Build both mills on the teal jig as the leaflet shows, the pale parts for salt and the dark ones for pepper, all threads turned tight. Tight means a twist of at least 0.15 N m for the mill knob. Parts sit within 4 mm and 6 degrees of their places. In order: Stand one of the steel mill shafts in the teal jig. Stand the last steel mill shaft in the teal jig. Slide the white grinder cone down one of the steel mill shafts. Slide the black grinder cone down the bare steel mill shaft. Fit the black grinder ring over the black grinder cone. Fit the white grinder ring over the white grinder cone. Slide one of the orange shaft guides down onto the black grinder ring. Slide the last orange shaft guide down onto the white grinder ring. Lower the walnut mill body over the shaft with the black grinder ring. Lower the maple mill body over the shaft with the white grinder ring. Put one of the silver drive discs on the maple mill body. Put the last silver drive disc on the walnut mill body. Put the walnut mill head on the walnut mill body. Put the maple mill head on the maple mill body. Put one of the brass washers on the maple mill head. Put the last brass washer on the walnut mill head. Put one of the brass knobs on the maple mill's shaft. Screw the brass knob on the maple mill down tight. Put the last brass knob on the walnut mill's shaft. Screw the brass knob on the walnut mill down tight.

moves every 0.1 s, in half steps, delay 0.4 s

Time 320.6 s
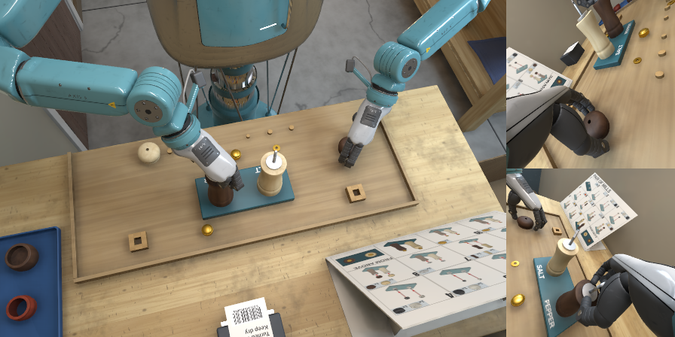C566 R490667322500599511574508433015t517525607i518567608m506545564e401616347 L566697354500600500536500593059t515490624i524416626m507416625e625625424

R500500500t500499500i500501500 L498500500i500505500m500505500
R500498500t500498500i500502500 Lt500496500i500505500m500505500
R500486500t500497501i500503500 L500502500t500496500i500505500m500505500
R500474498t500496500i500504500m500500501 Lt500496500i500505500m500505500
R498470493500498500500t499495500i499506500m500499505 Lt500501500i500505500m500501500
R490474489m500500506 Lt500499500i500501500m500501500
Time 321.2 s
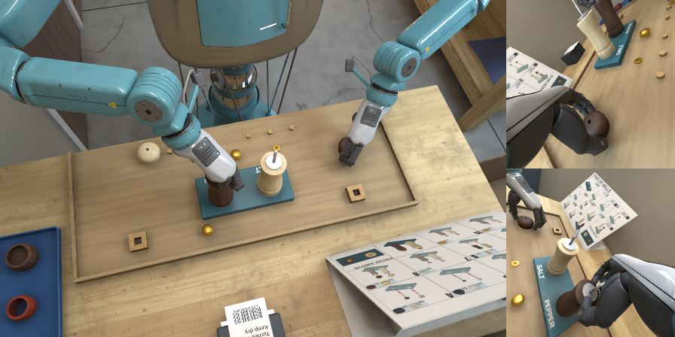C566 R490667322499599511574508433016t517525607i517568608m506545564e401616347 L566697354500600500535500594050t515486624i524420626m507421625e625626424

R467486490498496500500m500500506 Lt500493499i500502499m500502499
R443502497496494499500m500500506 Lt501488498i500503499m500505499
R419518512496492499500t500500499 Lt501487498i499505499
R408528525496490499500e423486566 Li499507499m500507498
R409534538496490501500e423482574 L500486500
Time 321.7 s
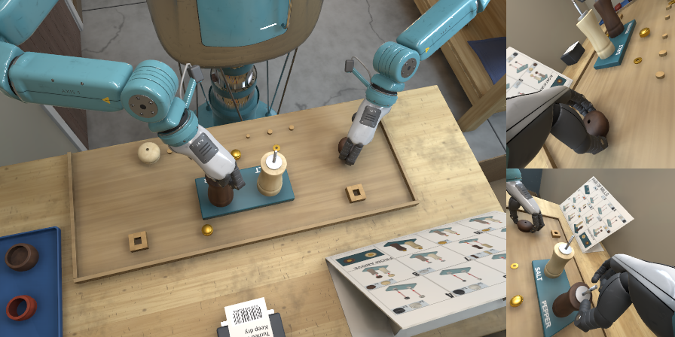C566 R489661320499599510575507434025t516519607i517574608m506544569e398613348 L566697354500600500535500594045t515485625i524425626m507425625e625626424

R413538547494490501500 L500468500
R419544555494490499500 L500442500m500506499
R426546560496490499500 L499420498
R435548567496490499500 L493406494
R446550571496490499500 L481402491502502500500
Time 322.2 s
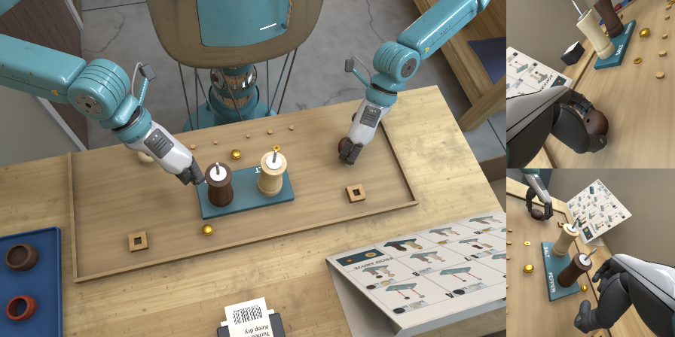C566 R467667326499600506580504440026t516519606i516575608m506544574e379609366 L566695354500600500535500594042t516482624i524425625m507426625e626624424

R461544567496492499500 L461406481e493476451
R475536554498494500500 L441414470e483486426
R489520528 L427424462e469492406
R498508510 L418434458e457494397
L412442456
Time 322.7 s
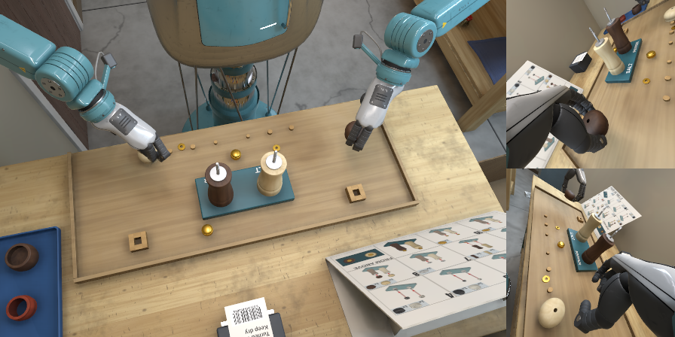C566 R450680343500600501585500447026t516519606i516575608m506544574e368604385 L563673352500600500536500593042t516482624i524425625m507426625e627616420

R500500500 L410448456
L406454453
L404458453
L404464453
L402468452498500500500e410476427
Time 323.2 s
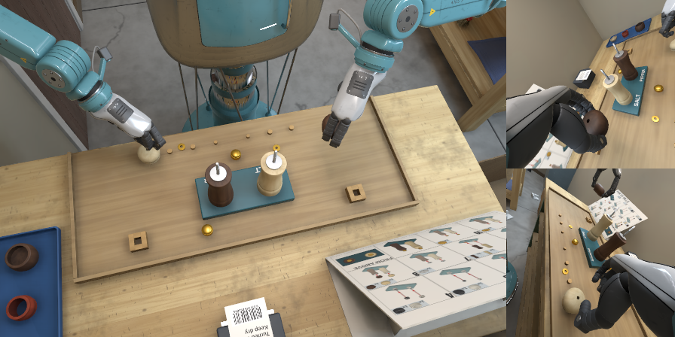C566 R447684349500600500586500449026t516519606i516575608m506544574e367603387 L542654342500600500536500593042t516482624i524425625m507426625e615614394

L401474452e406474436
L401478450
L401488450
L404502453
L423520461
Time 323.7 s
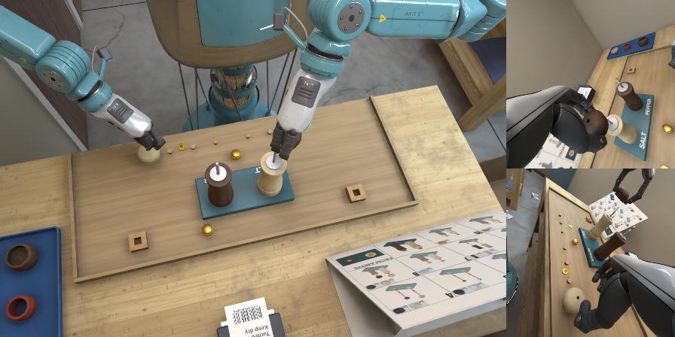C566 R447684348500600500586500449026t516519606i516575608m506544574e367603387 L516644329500600500536499593042t516482624i524425625m507426625e591609372

L449532473
L477526486
hold
hold
hold
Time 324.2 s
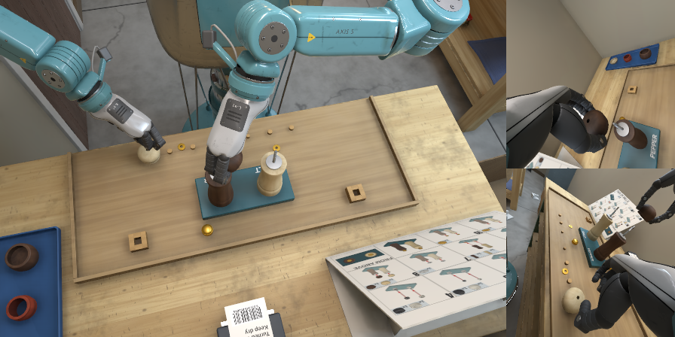C566 R447684348500600500586500449026t516519606i516575608m506544574e367603387 L492645318501600501536499593042t516482624i524425625m507426625e569609365

Rt500500501i500501501m500500501
Rt502495509i500507510m500501512
Rt502486516i501519516m499509532
Rt500476516i505526514m499537547
Rt497475508i507521506m501559538
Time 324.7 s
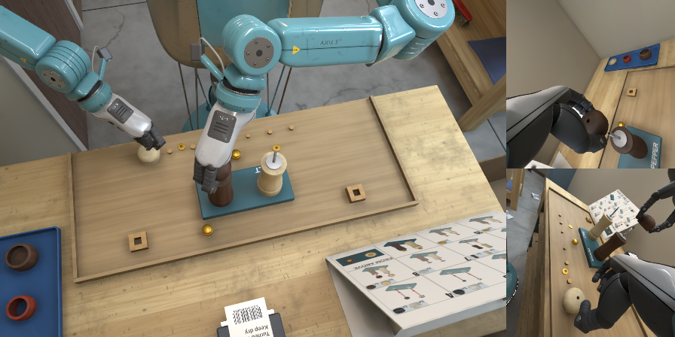C566 R447684348500600500586500449026t516519606i516575608m506544574e367603387 L491647317500600500536500593042t516482624i524425625m507426625e568610365

Rt500483501i506508501m502553518
Rt499492499i503503499m501527502
Rm500510499
hold
Ri501503499m500503500
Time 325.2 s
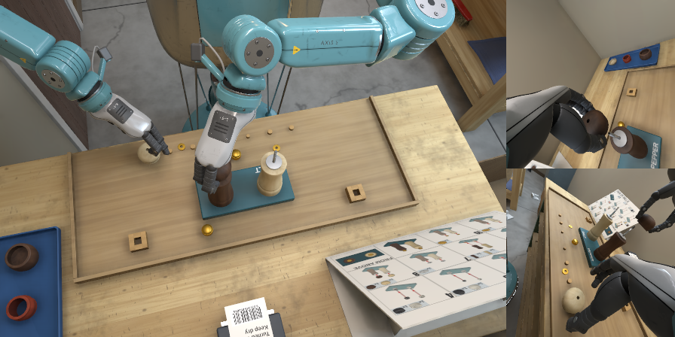C566 R447684348500600500586500449094t516491624i522604625m506596626e367603387 L491647317500600500536500593042t516482624i524425625m507426625e568610365

Rt499503501i501498500m500496500 L500502502
Rt499509501i501492500m500489500 L500506510
Rt500514501i500490500m500488500 L498512518
Rt500513500i500493499m500488500 L499514520
Rt500511500i500492499m500488500 L498512518
Rt500502500i500499500m500498500 L499508512
